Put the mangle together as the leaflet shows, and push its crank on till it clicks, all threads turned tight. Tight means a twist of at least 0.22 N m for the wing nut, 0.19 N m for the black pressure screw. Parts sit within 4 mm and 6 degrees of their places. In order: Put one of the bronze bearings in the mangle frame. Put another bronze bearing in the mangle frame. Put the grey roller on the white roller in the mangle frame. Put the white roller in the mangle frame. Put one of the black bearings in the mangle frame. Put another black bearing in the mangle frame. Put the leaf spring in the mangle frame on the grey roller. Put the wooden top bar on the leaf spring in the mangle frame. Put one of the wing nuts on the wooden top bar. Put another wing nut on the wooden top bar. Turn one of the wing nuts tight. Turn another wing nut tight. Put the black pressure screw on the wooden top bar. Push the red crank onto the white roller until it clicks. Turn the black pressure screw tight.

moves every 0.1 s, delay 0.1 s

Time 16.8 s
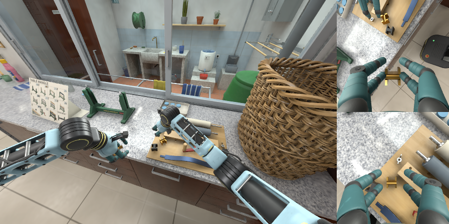C540 R490632362480591537588500547045t519469631i519531631m481531631r481469631e552601288 L448612319519591536530530409025t519520631i519479631m481477631r481523631e376572255

Lr500486496
hold
R501499499 Lm500514496
Lr500485495
hold
Lm500515496
L502499499
R502499499 L503499499m500515495r500484495
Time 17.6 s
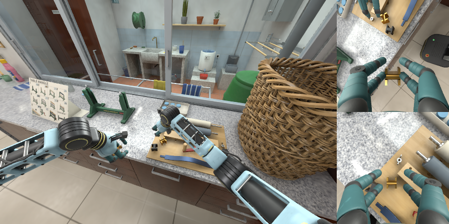C540 R490632362480591537588500547045t519469631i519531631m481531631r481469631e552601288 L448611319519591536530530409025t519520631i519479631m481477632r481522631e377572255

Lm500516495
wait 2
Lm500517495r500483495
Lm500517494r500483494
R501500498
R501505498 Lr500482494
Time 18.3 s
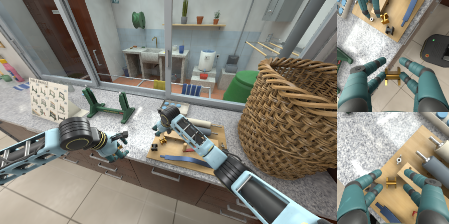C540 R490632362480591537588500547045t519469631i519531631m481531631r481469631e553601287 L448611319519591536530530409025t519520631i519479631m481478631r481522631e377572255

R501512498 Lm500518494
R501523498e502504497
R501532498
R501537498 Lr500481494
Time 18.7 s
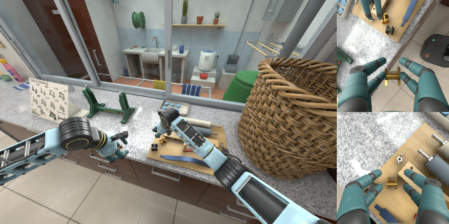C540 R490639362480591537588500547046t519469631i519531631m481531631r481469631e553602286 L448611319519591536530530409025t519520631i519479631m481478631r481522631e377572255

R501535498t500505500i500495500m500494500r500505500 Lm500519493r500481493
R501527498t500510500m500490500
R501519498t500504500i500495500m500493500r500505500 Lr500480493
Rt500504500i500495500m500495500r500505500
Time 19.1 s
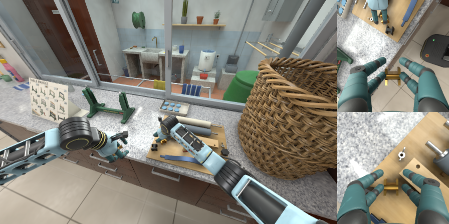C540 R490649362480591537588500547035t519476631i519527631m481524631r481473631e553605284 L448611319519591536530530409025t519520631i519479631m481478631r481522631e377572255

Rt500503500i500495500m500497500r500500499 Lm500520493
Rt500501500i500498499m500499499r500502499
Rt500506498i500488496m500488496r500513496 Lr500479493
Rt500514495i500475490m500476490r500526491 Lr500479492
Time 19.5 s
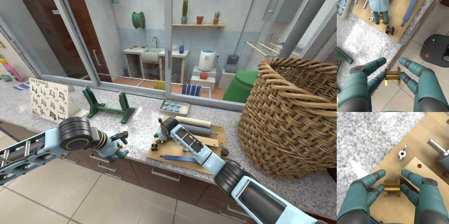C540 R490649362480591538588500547029t519478630i519523630m481522630r481475631e552605284 L448611319519591536530530409025t519520631i519479631m481478631r481522631e377572256

Rt500521491i500466484m500466483r500536484
Rt500516493i500475488m500468484r500533485 Lm500521492
Rt500489505i500516507m500500501r500503501 Lr500478492
hold
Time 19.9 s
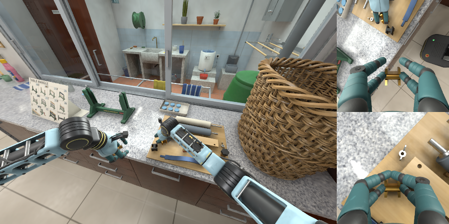C540 R490650362480591537588500547000t519490626i519503624m481521630r481477630e552605284 L448611319519591536530530409025t519520631i519479631m481478631r481522631e377572255

hold
R501498499m500498501r500505500 Lm500522492
R501496499r500506499 Lr500477492
R502490499m500497500r500506499 Lr500477491
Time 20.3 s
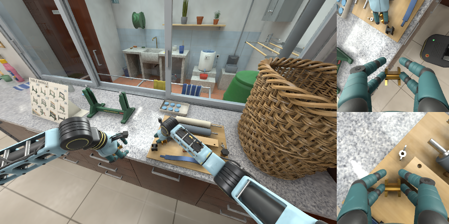C540 R490649362480591537588500547025t519479631i519520631m481524632r481476632e553605284 L448611319519591536530530409025t519520631i519479631m481478631r481522631e377572256

R503483497500499500500m500496499r500506499 Lm500522491
R507476492500497499500m500495499r500506499
R511472486501495498500m500494499r500507499 Lm500523491r500476491
R518470478502492497500m500493498
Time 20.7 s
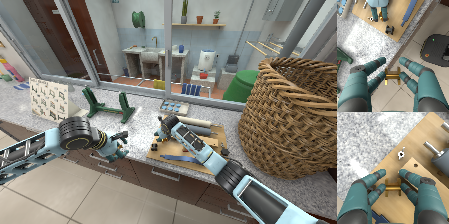C540 R492643360480591537587499549026t519479631i519521631m481524632r481477632e555605284 L448611319519591536530530409025t519520631i519479631m481478631r481522631e377572255

R525469470502490496500r500507498 Lr500476490
R533471460502486494500m500492498e542506490
R539473453503483493500m500492498
R544477448503481492500m500491497r500508497 Lm500524491r500475490
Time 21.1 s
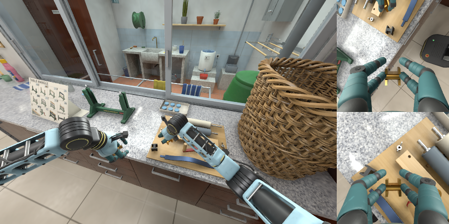C540 R501633349480590538580493560026t519479631i519521631m481524632r481478632e567608281 L448611319519591536530530409025t519520631i519479631m481478631r481522631e377572255

R547478446503480491500
R550478448503480491500m500490497 Lm500524490
R552477453503479491500m500490497r500509497
R555476459502479491500
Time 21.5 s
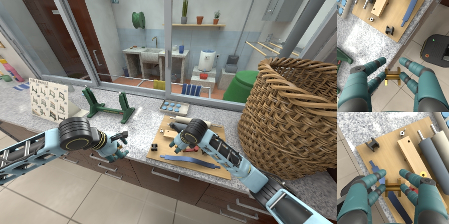C540 R516626333480590538564483575026t519479631i519521631m481523632r481477632e585608273 L448612319519591536530530409025t519520631i519479631m481478631r481522631e376572255

R558474466502479491500m500490497r500510497 Lm500525490r500474489
R560473473502480491500m500489497
R559473480503481491500r500511497e553467474
R553475485503483492500
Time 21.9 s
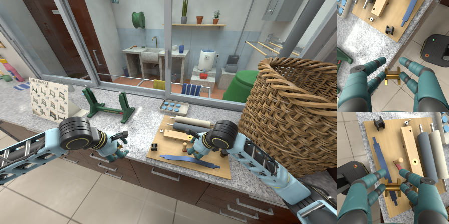C540 R536617323480591537541474587026t519479631i519521631m481523631r481477631e603600264 L448612319519591536530530409025t519520631i519479631m481478631r481522631e376572255

R545479489502486493500m500489496r500512496
R534484492501489495500m500488496 Lm500526489r500473489
R524489494501493497500
R514493496500496498500r500513496
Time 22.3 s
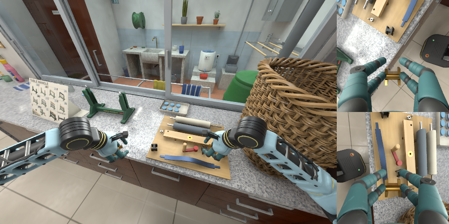C540 R547612321480591536529470591026t519479631i519521631m481522631r481477631e613591257 L448612319519591536530530409025t519520631i519479631m481478631r481522631e376572256

R507496497500498499500m500487496 Lr500473488
Rr500514496
Lm500527489r500472488
hold
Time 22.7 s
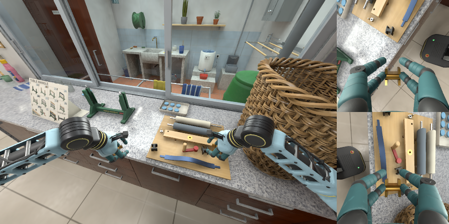C540 R548611320480591536528470591026t519479631i519521631m481522631r481477631e614590256 L448612319519591536530530409025t519520631i519479631m481478631r481522631e376572256

Rm500486496r500515496
Lm500527488
hold
Rm500485496r500516495 Lm500528488r500471488
hold
R499499499 Lr500471487
Rm500484495r500517495
hold
